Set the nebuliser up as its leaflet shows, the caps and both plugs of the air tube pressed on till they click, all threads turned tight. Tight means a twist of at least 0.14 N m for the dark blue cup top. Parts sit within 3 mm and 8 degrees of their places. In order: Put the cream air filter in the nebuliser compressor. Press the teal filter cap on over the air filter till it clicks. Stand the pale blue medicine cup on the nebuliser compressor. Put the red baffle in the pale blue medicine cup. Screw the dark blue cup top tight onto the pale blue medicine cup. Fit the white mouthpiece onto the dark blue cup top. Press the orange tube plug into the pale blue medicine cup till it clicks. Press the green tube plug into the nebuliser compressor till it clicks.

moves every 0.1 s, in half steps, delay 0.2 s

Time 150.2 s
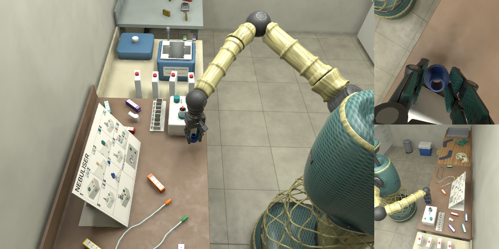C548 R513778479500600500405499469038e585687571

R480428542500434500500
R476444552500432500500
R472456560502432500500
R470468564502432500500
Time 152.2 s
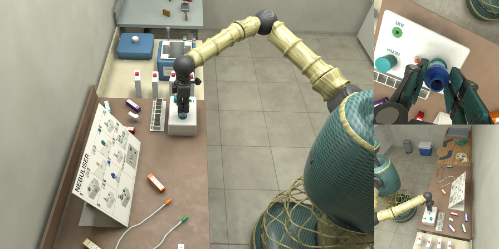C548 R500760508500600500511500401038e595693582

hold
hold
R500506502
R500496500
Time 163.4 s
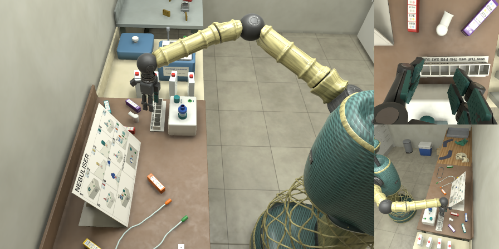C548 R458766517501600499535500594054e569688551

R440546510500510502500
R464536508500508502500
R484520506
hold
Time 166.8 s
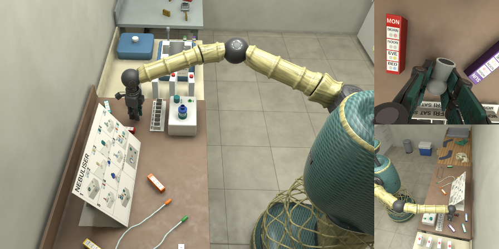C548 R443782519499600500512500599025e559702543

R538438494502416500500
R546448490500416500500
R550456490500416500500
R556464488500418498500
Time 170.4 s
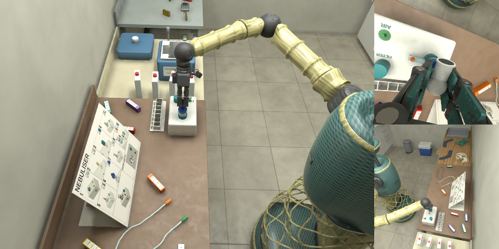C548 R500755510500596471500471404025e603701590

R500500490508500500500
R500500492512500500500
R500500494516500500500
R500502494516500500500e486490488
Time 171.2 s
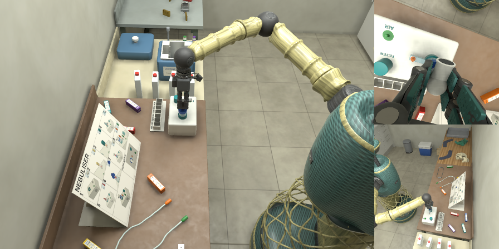C548 R500755508500599488500488401025e598696585

R500504500514500500500
R500506502512500500500
hold
R500504500
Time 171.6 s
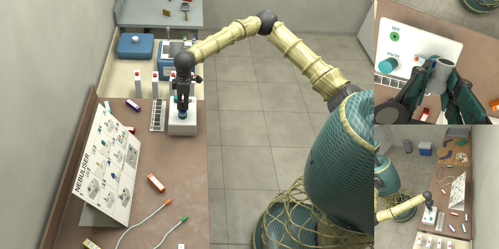C548 R500755508500600499500499400025e595693582

hold
hold
R500512500
R500522500
R500530500
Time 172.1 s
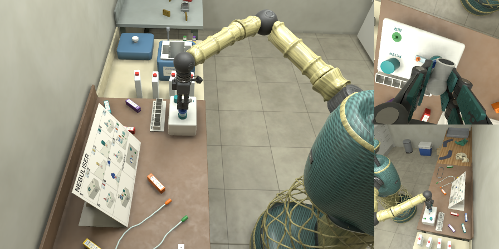C548 R500756508499600500500500400025e595693582

R500530500
R500536500
R498542500500500498500
R498538500
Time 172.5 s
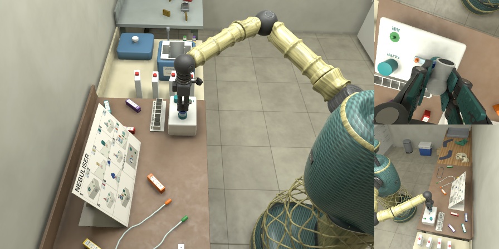C548 R500759508499600500500500400025e595694582

hold
hold
R500518502
R500504502498500498515
R500500500
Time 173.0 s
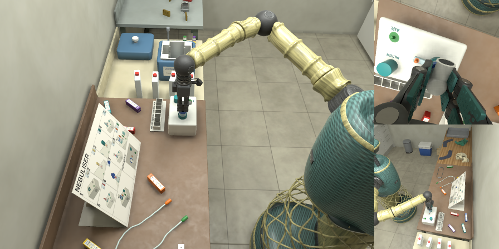C548 R500759508499600500500500400025e595694582

hold
hold
hold
hold
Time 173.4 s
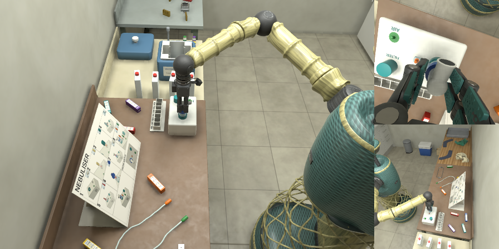C548 R500759508500600500500500400040e595694582

hold
R500466500500510500500
R500432498500520500500
R502406496500528500500
R502400490500534500500e504458486
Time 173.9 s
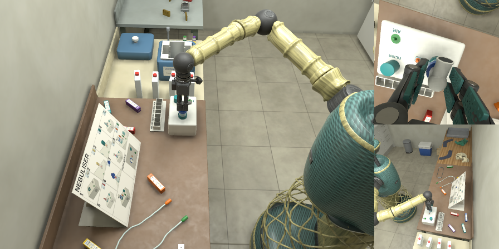C548 R500751508500600500492500400040e596690581

R496410472500544500500e490458474
R492436448500554498500
R488476422500558498500
R485514406502558500500
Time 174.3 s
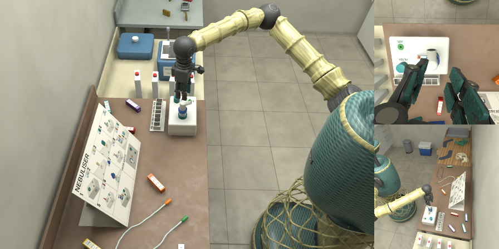C548 R499733502500600499460500408040e594681576

R485538400500556500500
R485546400498554500500
R485546400498552500500
R485546400500552500500
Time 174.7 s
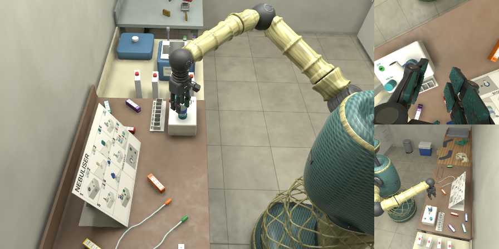C548 R496739481500600500425500434040e583677564

R485548400500552500500
R485548400498552500500
R485546400498552500500e452506428
R485546400500554502500e452508424
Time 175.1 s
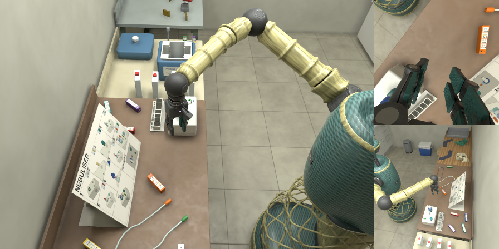C548 R493749459501600500405501468040e572675548

R485546398500554502500e454506418
R485546398498552500500e458504414
R485546400498552500500e462506412
R483546402498552502500
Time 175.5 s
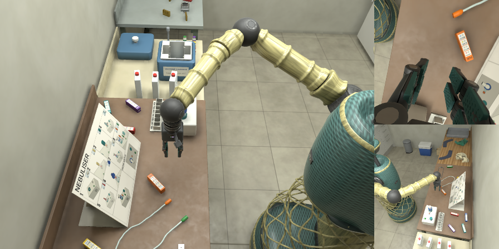C548 R490758439500600501400500503040e564676534

R485548400500554502500
R485550402500554500500
R485556406498552500500
R488560418498550502500
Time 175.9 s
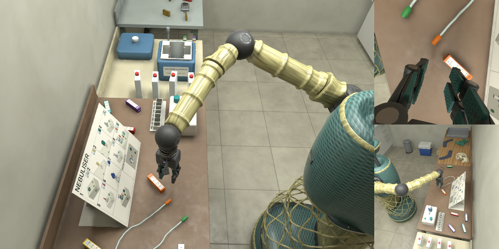C548 R487769417500600501409500542040e556678514

R492558444500540502500
R496548472500526500500
R498528492498512500500
hold
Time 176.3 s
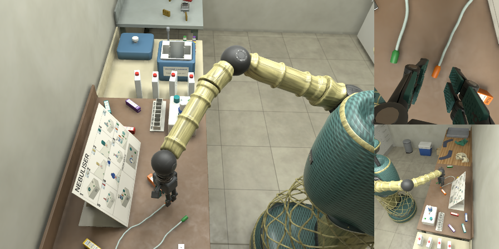C548 R484782402501600501430500571040e550685495

hold
hold
R496518502500502502500
R494538506500504500500
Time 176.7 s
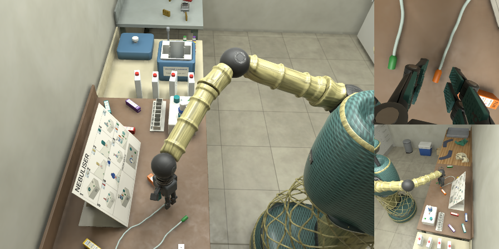C548 R484783402500600500431500572040e549686495

R496546506
R496542504500502500500
R498534502
R500526500
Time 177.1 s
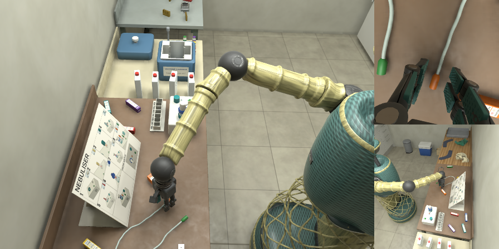C548 R483792403501600500432500574040e548690494

R500514500
R502510498500500500468
hold
hold
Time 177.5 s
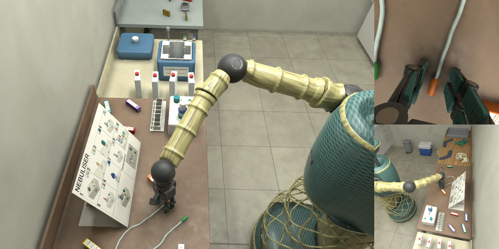C548 R483795403500600501432499574039e547692494

hold
hold
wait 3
R502476500498500502500
R502440502496500504500
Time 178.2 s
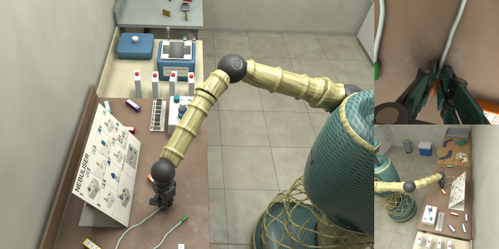C548 R483795403500600500432500574013e547692494

R506398504488504514500
R512376506478508524500
R514366508472508530500
R514366508470510532500e560406580
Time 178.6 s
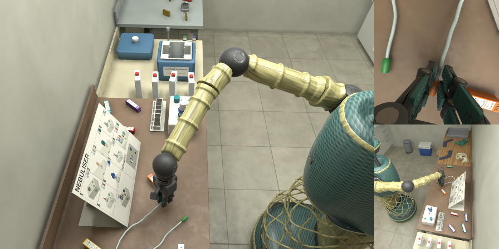C548 R484779403492600494434499575013e553679504

R516366508470510534500e568406574
R518364508472510536500e572412568
R520366510472510538500e576418560
R520366512474510536500
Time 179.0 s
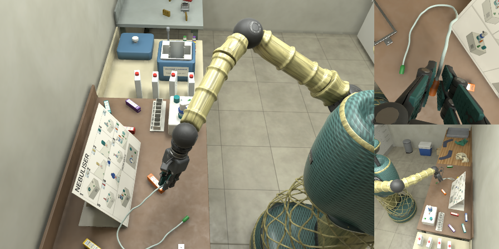C548 R487750405466591475440500580013e568658520

R524368514476508536500
R528368514476508536500
R532370518478510534500e578446546
R536372520480510532500e568464552
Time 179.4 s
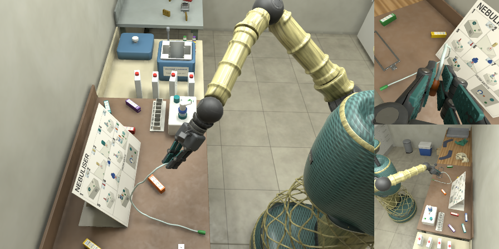C548 R492720408441571462446500584013e586641530

R538374522480508532500
R542374524482508532500
R544374528484508532500
R546378534484508530500
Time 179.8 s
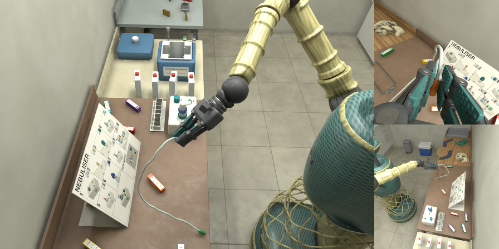C548 R500692412423548457452500588013e601635542

R546384546484508530500
R546392562486508528500
R542416584488508524500
R537448602492508520500
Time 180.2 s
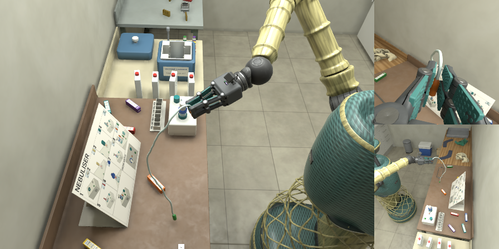C548 R510665421412524458457500590013e614635555

R521506608494508512500
R503562596498506506500
R484604562500504502500
R474626528500502498500
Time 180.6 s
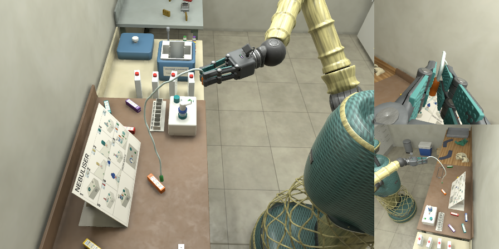C548 R517659443408510462462500593013e624647574

R470630504502502496500
R472620494
R480594492
R486562494500500498500
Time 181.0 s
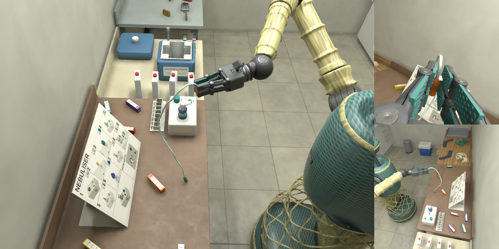C548 R512685449407511464464500593013e612661578

R494530496
hold
hold
R500500500
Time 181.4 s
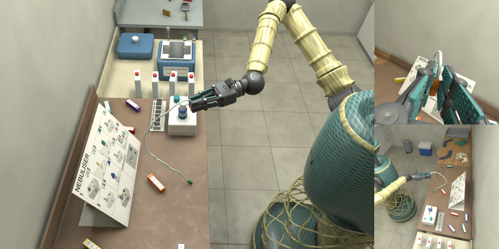C548 R510697448407512464464500593013e608666578

hold
hold
R504512526
R506528556
